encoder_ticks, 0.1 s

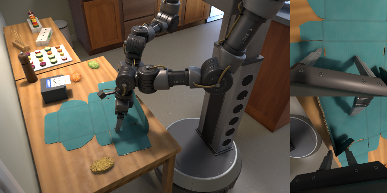R joints 2 7 -31 101 -28 -87 -26, 393 -94 46, 23 3 -97, 97 -8 23, 38. L joints 12 -3 -30 77 1 -75 13, 494 55 16, 25 -7 -97, -28 -96 0, 104. Torso joints 859. Base. Camera 625 727 707, -27 -71 -65, -93 37 -2
2071,2126,1694,3196,1731,1063,1753,38,2187,2009,1705,2926,2064,1192,2194,104,859,0,0,2048

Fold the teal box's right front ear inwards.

2087,2117,1658,3179,1745,1066,1775,23,2197,2013,1680,2890,2076,1210,2201,104,858,0,0,2048
